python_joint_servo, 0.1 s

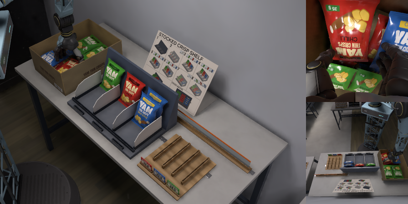R joints -43 74 17 102 -72 17 -19, 363 487 63, -1 -1 -100, -75 66 0, 134, tips 0 -78 176, 30 78 178, 0 79 178, -30 77 179. Torso joints 872. Base. Camera 553 -1256 1472, 11 69 -72, 99 -16 0
arm.servo_j([-0.753, 1.289, 0.299, 1.787, -1.252, 0.300, -0.336])
arm.gripper.move(0.134)
arm.move_thumb(0.000, -0.078, 0.176)
arm.move_index(0.030, 0.078, 0.178)
arm.move_middle(0.000, 0.079, 0.178)
arm.move_ring(-0.030, 0.077, 0.179)
torso.move(0.872)
base.move(0.000, 0.000, 0.000)

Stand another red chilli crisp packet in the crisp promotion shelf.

arm.servo_j([-0.755, 1.289, 0.300, 1.785, -1.250, 0.303, -0.336])
arm.gripper.move(0.146)
arm.move_thumb(0.000, -0.082, 0.176)
arm.move_index(0.030, 0.086, 0.177)
arm.move_middle(0.000, 0.085, 0.177)
arm.move_ring(-0.030, 0.085, 0.178)
